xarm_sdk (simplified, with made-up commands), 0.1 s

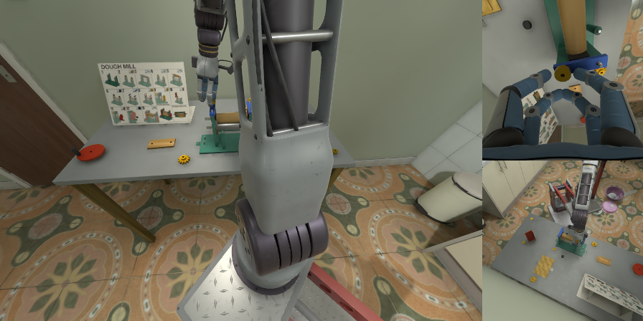R 760 -255 193, 15 9 -98, -54 84 0, 33, tips 18 -25 146, 18 25 147, -18 4 145, -18 -5 145. Base. Head -51 47. Camera 291 128 480, 43 -53 -73, -78 -62 0
arm.set_servo_cartesian([759.9, -254.5, 193.0, -179.9, 10.0, -147.6])
arm.set_gripper_position(224)
arm.move_thumb(18.1, -24.5, 146.2)
arm.move_index(18.4, 24.7, 146.7)
arm.move_middle(-18.4, 4.2, 144.7)
arm.move_ring(-18.4, -4.8, 144.6)
base.move(0.0, 0.0, 0.0)
head.move(-51.4, 46.8)

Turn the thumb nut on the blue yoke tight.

arm.set_servo_cartesian([759.9, -254.6, 193.0, -179.9, 9.9, -147.7])
arm.set_gripper_position(168)
arm.move_thumb(18.1, -21.4, 146.2)
arm.move_index(18.4, 19.7, 146.7)
arm.move_middle(-18.4, 6.2, 146.7)
arm.move_ring(-18.4, -5.8, 146.6)
head.move(-51.3, 46.8)
